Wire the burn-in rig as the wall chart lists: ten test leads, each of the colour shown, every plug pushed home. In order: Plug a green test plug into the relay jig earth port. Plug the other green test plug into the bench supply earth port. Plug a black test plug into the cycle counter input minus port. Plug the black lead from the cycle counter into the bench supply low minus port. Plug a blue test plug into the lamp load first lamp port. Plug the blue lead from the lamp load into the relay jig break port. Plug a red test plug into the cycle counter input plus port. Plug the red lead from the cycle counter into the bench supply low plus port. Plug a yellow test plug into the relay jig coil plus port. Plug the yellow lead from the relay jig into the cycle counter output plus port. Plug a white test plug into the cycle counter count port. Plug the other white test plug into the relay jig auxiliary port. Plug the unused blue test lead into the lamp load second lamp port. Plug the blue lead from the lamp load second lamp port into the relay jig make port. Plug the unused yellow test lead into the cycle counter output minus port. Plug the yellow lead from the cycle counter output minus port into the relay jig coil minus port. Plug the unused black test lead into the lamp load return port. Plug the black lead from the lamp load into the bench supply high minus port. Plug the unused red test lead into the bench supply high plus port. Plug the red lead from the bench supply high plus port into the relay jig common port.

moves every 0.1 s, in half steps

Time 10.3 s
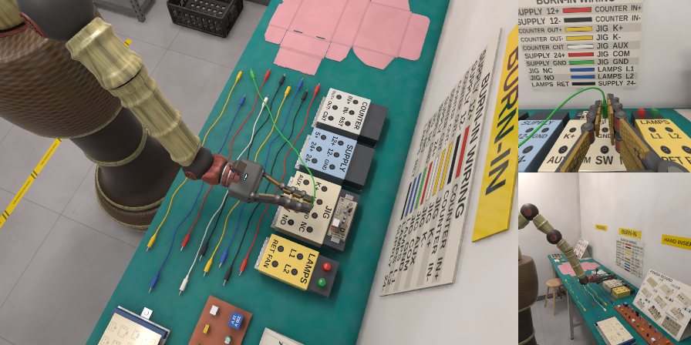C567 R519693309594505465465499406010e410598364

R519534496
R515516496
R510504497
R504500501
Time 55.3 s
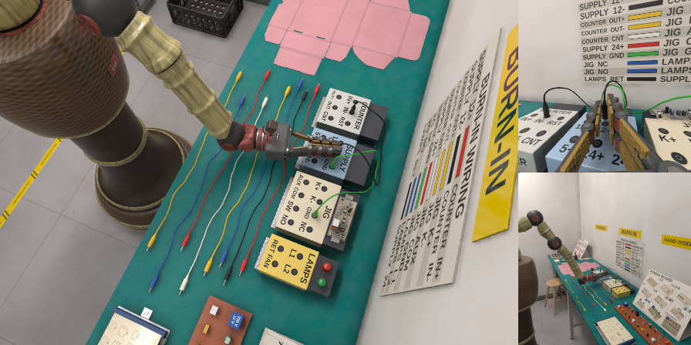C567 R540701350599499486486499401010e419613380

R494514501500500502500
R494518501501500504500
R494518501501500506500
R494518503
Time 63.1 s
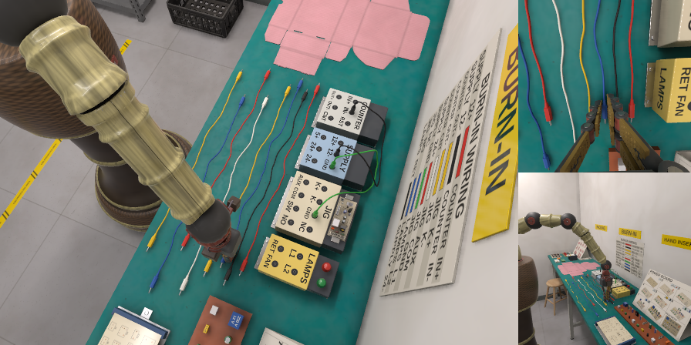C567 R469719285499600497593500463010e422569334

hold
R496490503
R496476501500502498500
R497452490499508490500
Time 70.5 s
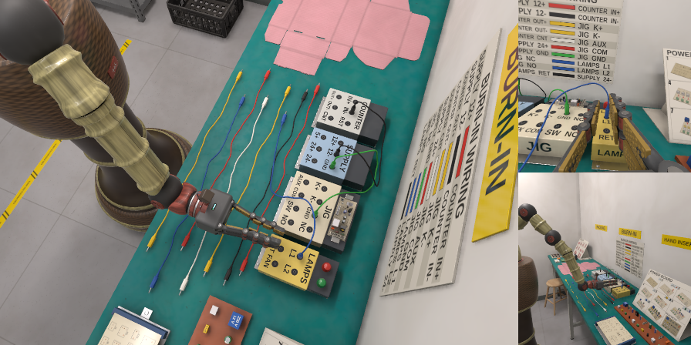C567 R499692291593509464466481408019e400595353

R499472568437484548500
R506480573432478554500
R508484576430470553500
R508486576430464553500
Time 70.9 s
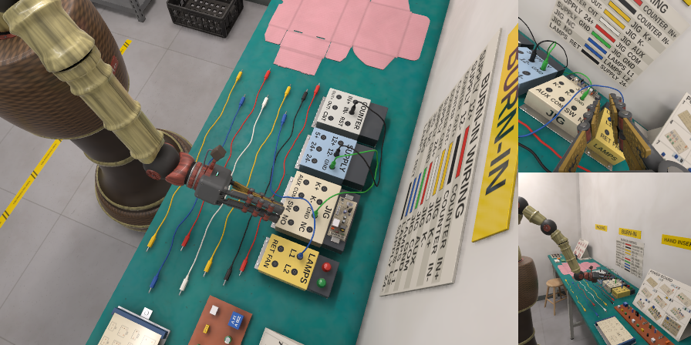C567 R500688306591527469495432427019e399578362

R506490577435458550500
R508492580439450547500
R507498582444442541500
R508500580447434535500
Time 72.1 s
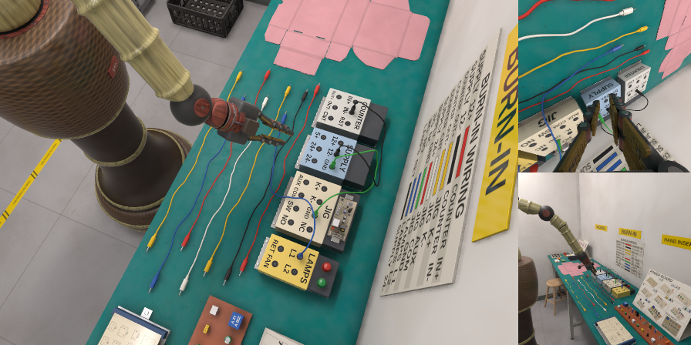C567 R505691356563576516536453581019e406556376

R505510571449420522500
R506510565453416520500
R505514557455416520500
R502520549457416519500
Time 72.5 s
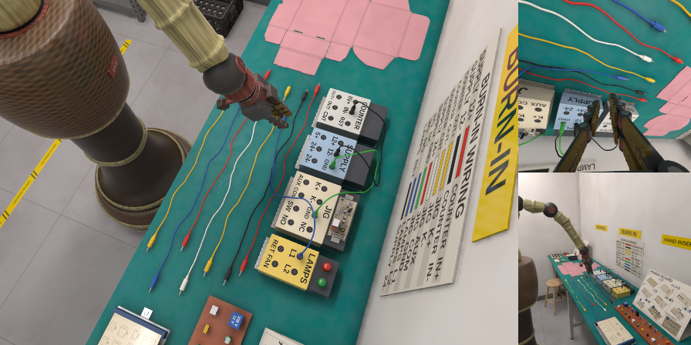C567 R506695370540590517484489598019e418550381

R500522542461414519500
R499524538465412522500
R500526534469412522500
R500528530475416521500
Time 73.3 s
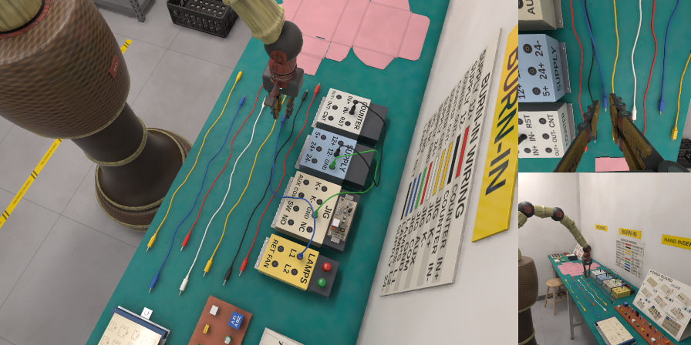C567 R507707382501600503406500533019e437558393

R498504502
Re525494497
R498496500500500498500
hold
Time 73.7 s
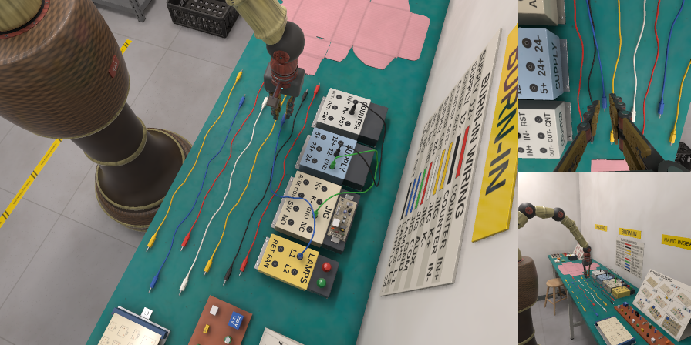C567 R507708383501600503405500530019e439558393

hold
hold
hold
R498496498
Re517506494
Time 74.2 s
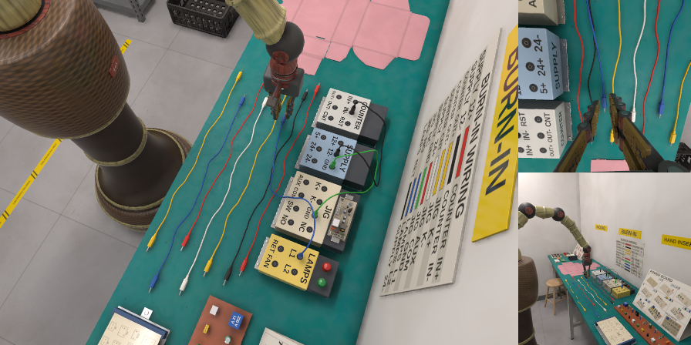C567 R507708383501600503405500530019e439558393

R498496498
hold
hold
hold
R498508500
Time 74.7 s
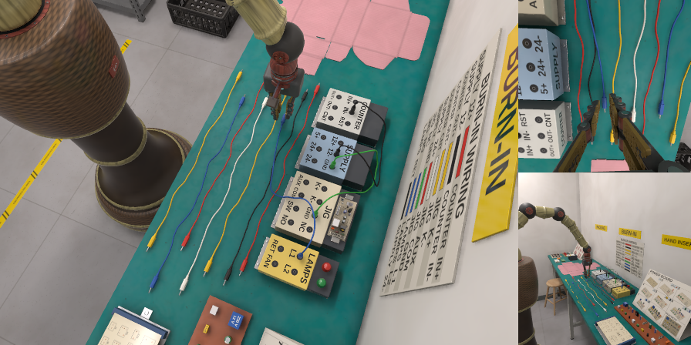C567 R507708383501600503405500530019e440558392

R500522498
R500536498
R500540498
R498536500
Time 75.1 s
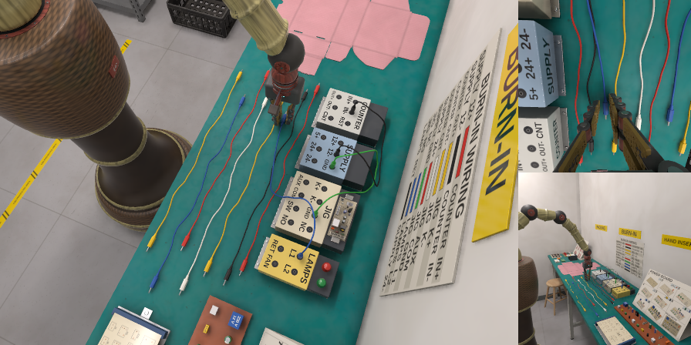C567 R507716382501600503405500530019e442564392

R498524500
R498512500
R498504500
R496502499
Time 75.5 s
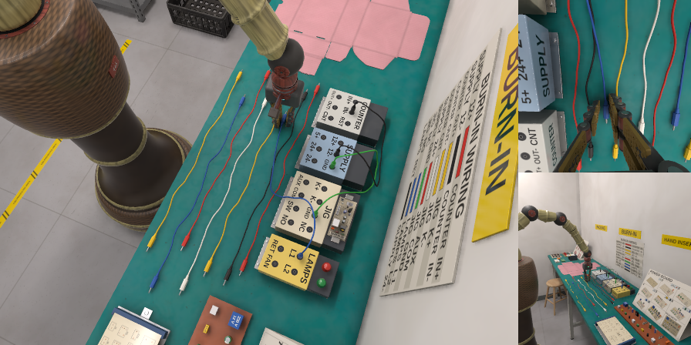C567 R507718382501600503405500530019e443567392

hold
R496502499500498500481
hold
hold
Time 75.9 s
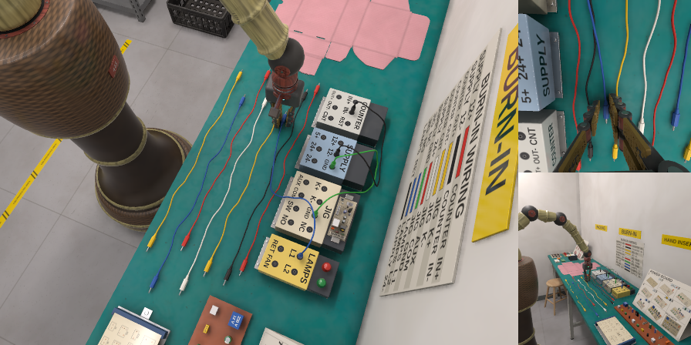C567 R507719382501600503404500529019e443567392

hold
hold
hold
hold
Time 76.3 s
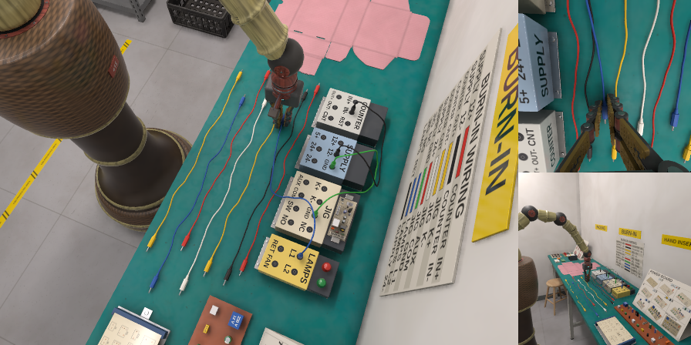C567 R507719382500600503404499530011e443567392

hold
hold
hold
R500488498500500498500
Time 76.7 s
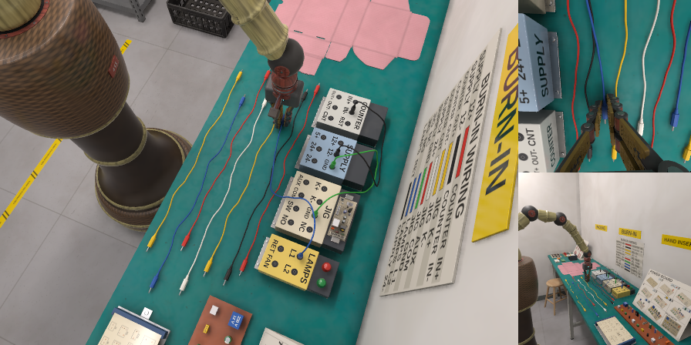C567 R507719382500600503404500529010e443567392

R500470498
R499442492497498496500
R500416486493494493500
R503394478489490491500
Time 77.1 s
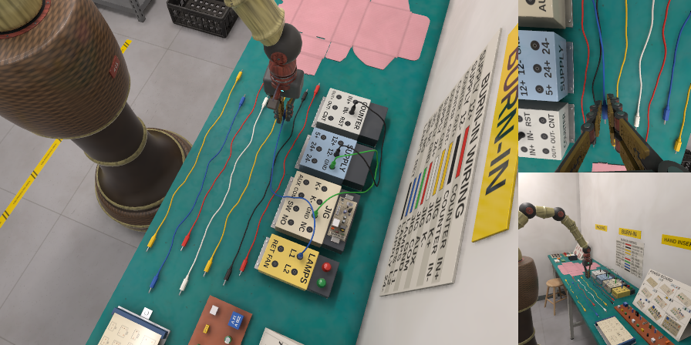C567 R508706380505600500404505527010e439557392

R504384472485486490500
R509382465481484487500
R513382463479484487500
R513380461478484487500
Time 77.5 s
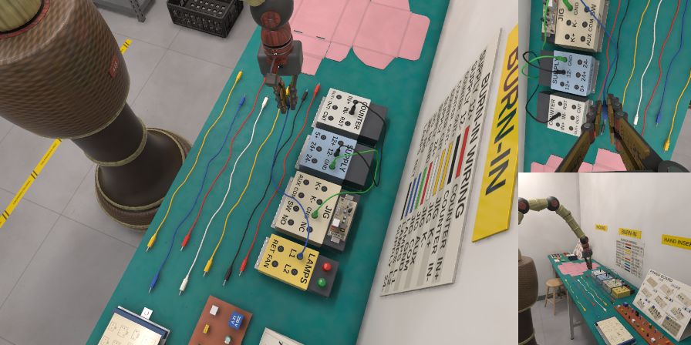C567 R510681373516598488403518514010e430538394

R513380461476484487500
R511380461476484487500
R511380461475484489500
R514380457473482488500
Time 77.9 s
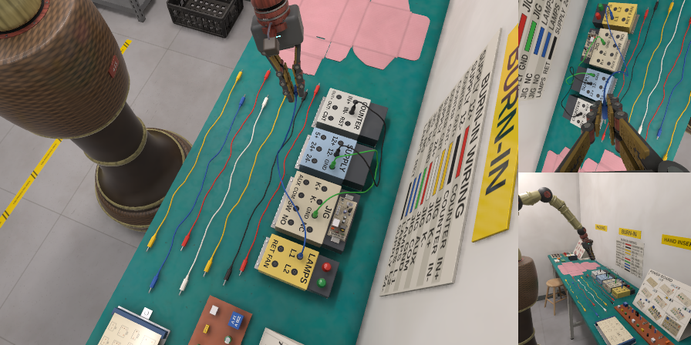C567 R512656365528592474404529498010e418523397

R519384450471482488500
R526392443469482488500
R531398435466480485500
R536402428462480485500
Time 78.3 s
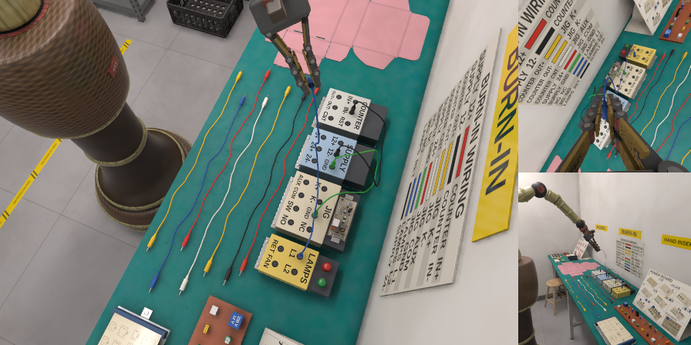C567 R518633352542581459409535476010e408515398

R538406424460480485500
R542410423457480486500
R548418426457480486500
R563434432457482486500
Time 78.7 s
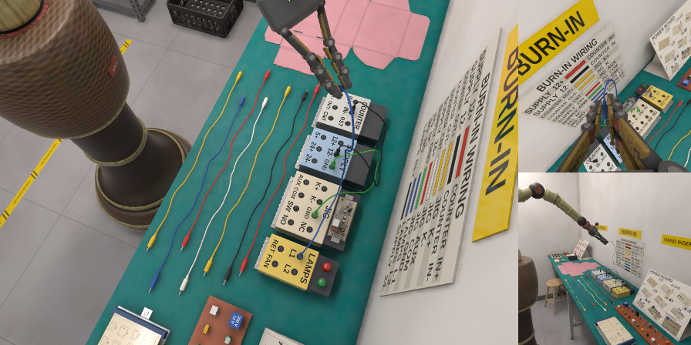C567 R528616336556562444418532454010e403517396

R577454435457482486500
R594474442460482485500
R602492447462482485500
R595510454461484487500
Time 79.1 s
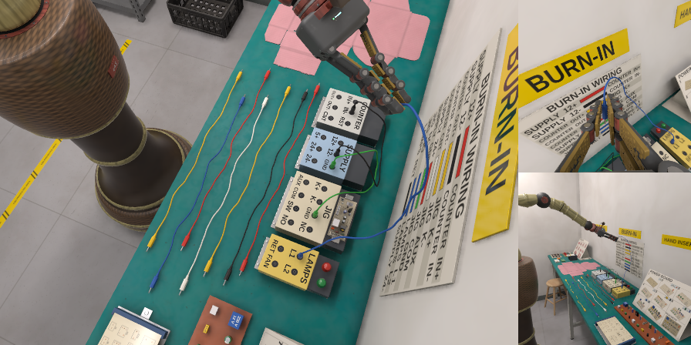C567 R549612324567540437427523436010e411533393

R580528458463486487500
R555554465469490488500
R530578470473492490500
R512600473477494493500
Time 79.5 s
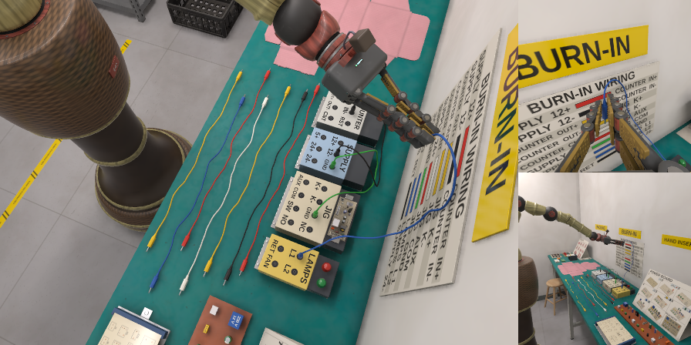C567 R560625316573522435432512428010e420557388

R503614476479496493500
R499620480481498493500
R497622479481498493500
R489614474482498496500e540606475
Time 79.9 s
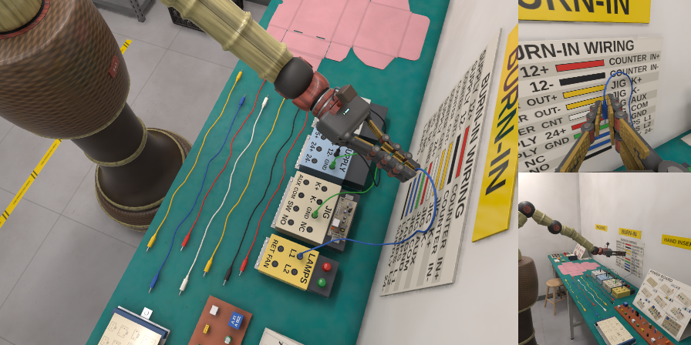C567 R561650311574510434433505426010e425582385

R478608471484498496500
R461590461488498496500e519574466
R442576452492500499500e505554464
R422552449
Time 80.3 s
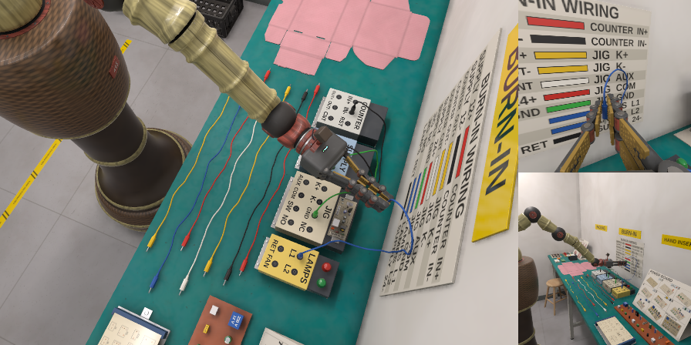C567 R553669302575504434434500425010e428595378

R405540455
R396526474
R392518494
R394516512
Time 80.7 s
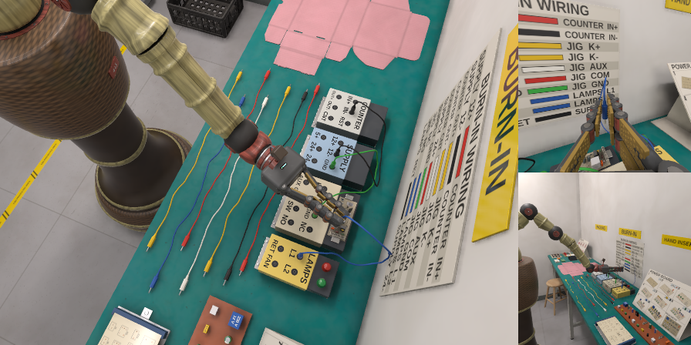C567 R530675297575504434434500425010e419592373

R400520521e459500505
R420538522
R445556517
R475572509
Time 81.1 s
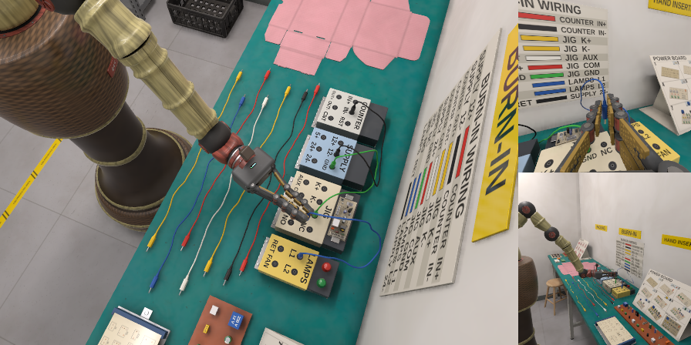C567 R516685301575504434434500425010e412594374

R498572500
R513556496
R517536496
R514516498
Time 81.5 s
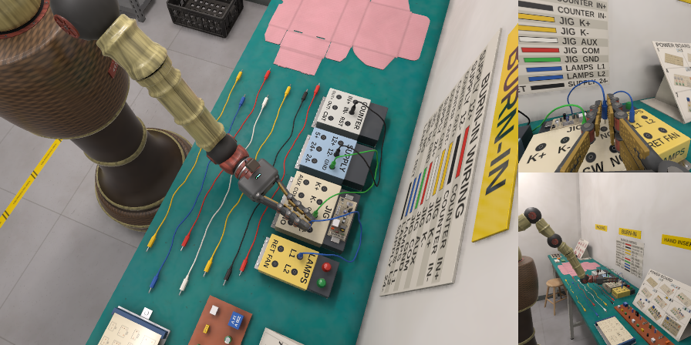C567 R519697299575504433433500425010e415606373

R508504499
R504498501
hold
Re474536515
hold
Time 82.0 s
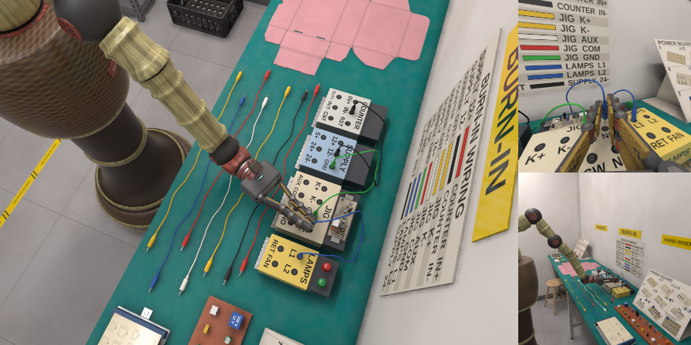C567 R520697299575504434433500425010e416608373

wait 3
R497494504
Re474534517
hold
Re474536517
Re474536517
hold
hold
R497504504496500497500
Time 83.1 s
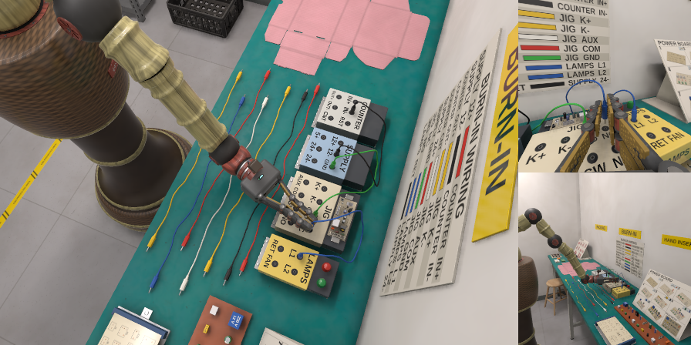C567 R520697299575504434433500425010e416608373

R497510504495500495500
R496512503494500497500
R500504502
R497504504
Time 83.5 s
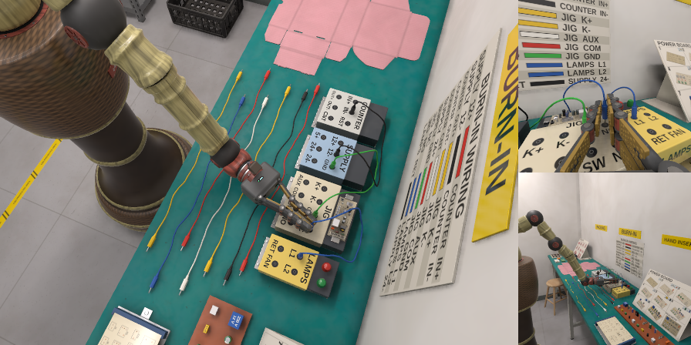C567 R520700299575500433433498425010e416613373

R496506503502500500500
R496508503
R496512503502500502500
R495516505501500504500
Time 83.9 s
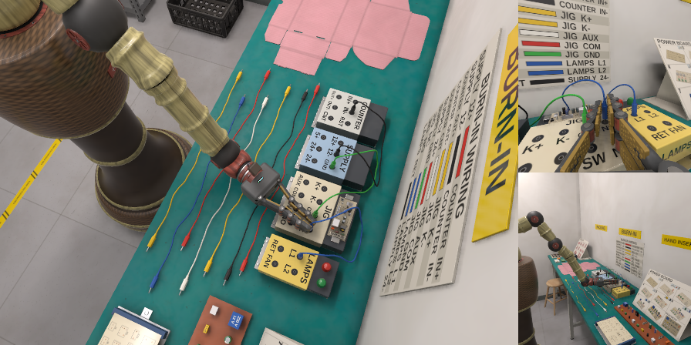C567 R520702300575501433433499425010e416614373

R495518505503500504500
R493518505e485520510
R493520505505498505500
R493522505
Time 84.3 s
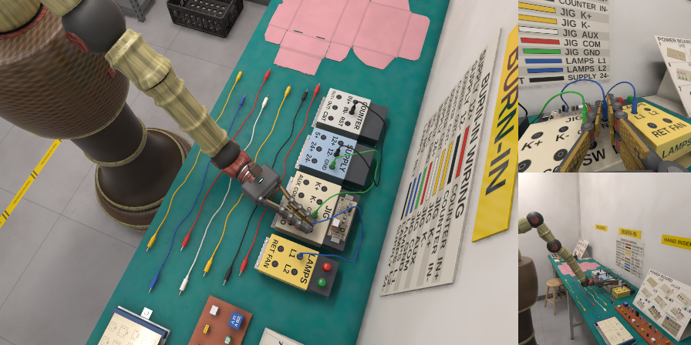C567 R520703300575502434434499425010e415617373

R493516505503500504500
R493510505
R495506505500500502500
R496500503500500500500
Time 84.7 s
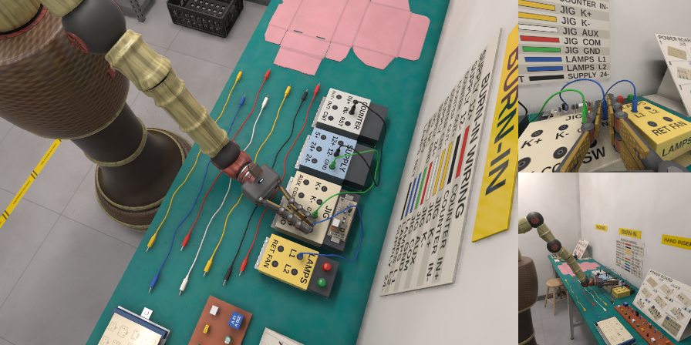C567 R520704300575502433434498425010e415617374

R496496503500500498500
hold
hold
R497494504500500500510
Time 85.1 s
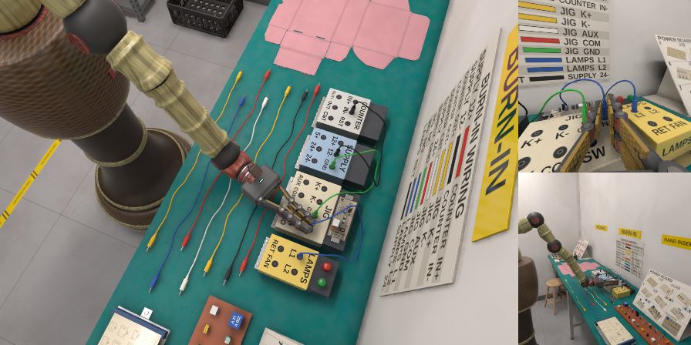C567 R520704300575501433433499425010e414617374

R497494504500500500509
hold
hold
hold
hold
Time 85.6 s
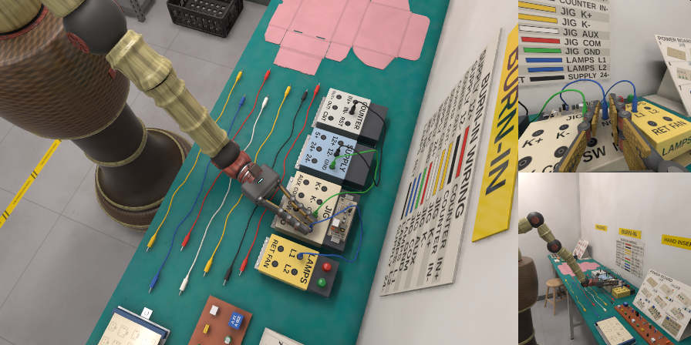C567 R520703300575501433433499425019e414617374

hold
hold
hold
R493494505
R486492512e482508512
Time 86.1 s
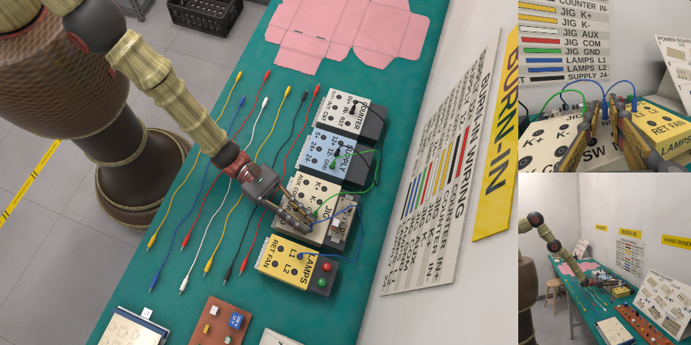C567 R519703301575501434434499425019e413617375

R475480523
R465466534
R463450548504500501500
R468444562512500502500
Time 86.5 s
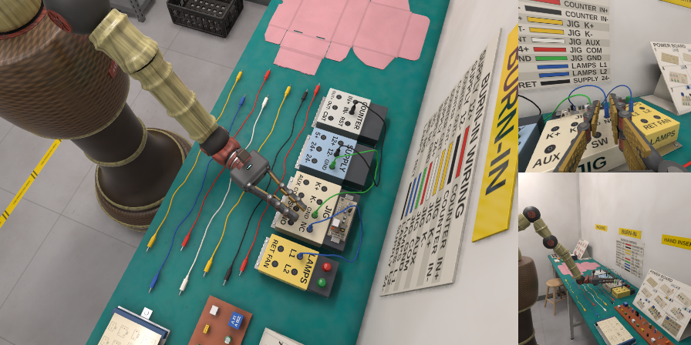C567 R512697309575504434434500425019e409609378

R484444577524502503500
R498454589536502505500
R513466599543506508500
R524476606551508511500
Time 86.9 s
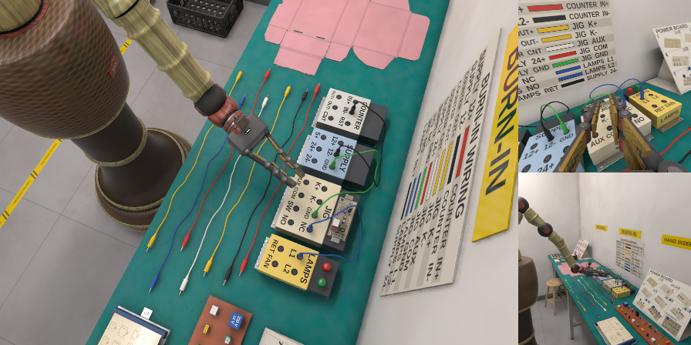C567 R513689328572525436431517429019e407586388

R530484611553510511500
R528492611555514511500
R528500611555516513500
R530502613552518515500
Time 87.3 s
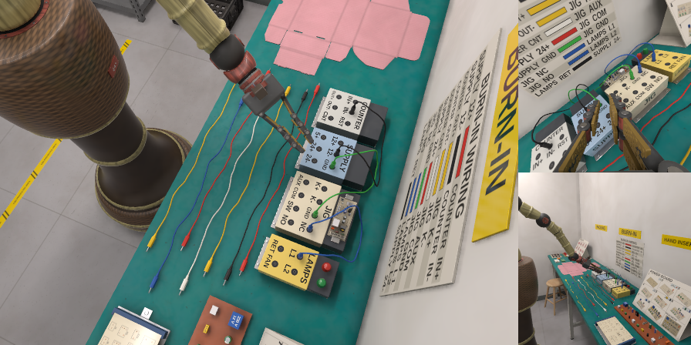C567 R519688351563555445423536448019e411569399

R528506613552520515500
R528508613550522517500
R526508608548522516500
R525508604546524518500
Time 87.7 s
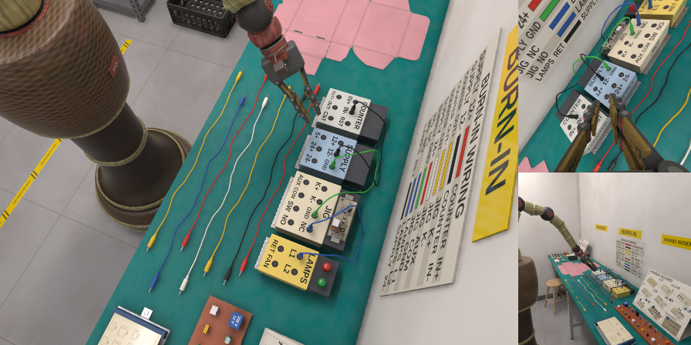C567 R525691375548578459412541475019e423557405

R520510591540522517500
R516510577536520517500
R511512568532520516500
R512512562530522516500
